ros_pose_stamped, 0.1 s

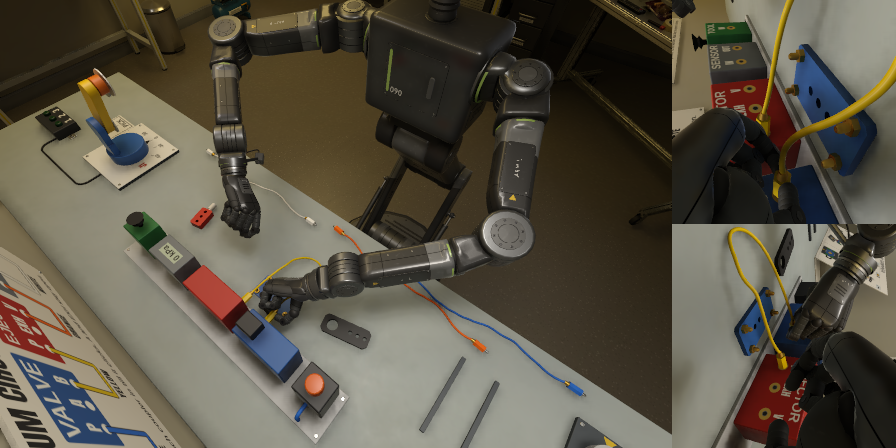R 568 -154 104, 71 0 -71, 0 100 0, 16, tips 17 26 106, 18 69 108, 6 44 74, -10 40 66, -21 39 60. L 654 46 46, 76 0 -65, 0 100 0, 2, tips 20 -35 106, 18 -60 108, 6 -45 62, -10 -44 56, -22 -42 51. Base. Camera 756 332 796, -43 -37 -82, -64 77 -1
right_pose: {position: {x: 0.5677, y: -0.1543, z: 0.1041}, orientation: {x: 0.000, y: 0.924, z: 0.000, w: 0.383}}
right_gripper: {position: 0.0158}
right_thumb: {thumb_x: 0.0174, thumb_y: 0.0257, thumb_z: 0.1063}
right_index: {index_x: 0.0176, index_y: 0.0691, index_z: 0.1076}
right_middle: {middle_x: 0.0062, middle_y: 0.0439, middle_z: 0.0739}
right_ring: {ring_x: -0.0100, ring_y: 0.0404, ring_z: 0.0658}
right_little: {little_x: -0.0215, little_y: 0.0387, little_z: 0.0600}
left_pose: {position: {x: 0.6541, y: 0.0456, z: 0.0459}, orientation: {x: -0.001, y: 0.908, z: 0.001, w: 0.419}}
left_gripper: {position: 0.0022}
left_thumb: {thumb_x: 0.0200, thumb_y: -0.0353, thumb_z: 0.1060}
left_index: {index_x: 0.0181, index_y: -0.0596, index_z: 0.1081}
left_middle: {middle_x: 0.0064, middle_y: -0.0454, middle_z: 0.0624}
left_ring: {ring_x: -0.0099, ring_y: -0.0438, ring_z: 0.0559}
left_little: {little_x: -0.0219, little_y: -0.0423, little_z: 0.0507}
base: {forward: 0.0000, left: 0.0000, turn_left: 0.000}

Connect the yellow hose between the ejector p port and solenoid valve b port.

right_pose: {position: {x: 0.5680, y: -0.1542, z: 0.1039}, orientation: {x: 0.000, y: 0.924, z: 0.000, w: 0.382}}
right_gripper: {position: 0.0160}
right_index: {index_x: 0.0177, index_y: 0.0685, index_z: 0.1076}
right_middle: {middle_x: 0.0062, middle_y: 0.0440, middle_z: 0.0737}
right_ring: {ring_x: -0.0100, ring_y: 0.0404, ring_z: 0.0650}
right_little: {little_x: -0.0210, little_y: 0.0392, little_z: 0.0597}
left_pose: {position: {x: 0.6630, y: 0.0517, z: 0.0463}, orientation: {x: -0.002, y: 0.907, z: 0.002, w: 0.420}}
left_gripper: {position: 0.0000}
left_thumb: {thumb_x: 0.0212, thumb_y: -0.0582, thumb_z: 0.0909}
left_index: {index_x: 0.0229, index_y: -0.0384, index_z: 0.0933}
left_middle: {middle_x: 0.0064, middle_y: -0.0453, middle_z: 0.0625}
left_ring: {ring_x: -0.0099, ring_y: -0.0438, ring_z: 0.0557}
left_little: {little_x: -0.0216, little_y: -0.0420, little_z: 0.0507}
base: {forward: 0.0002, left: 0.0000, turn_left: 0.000}
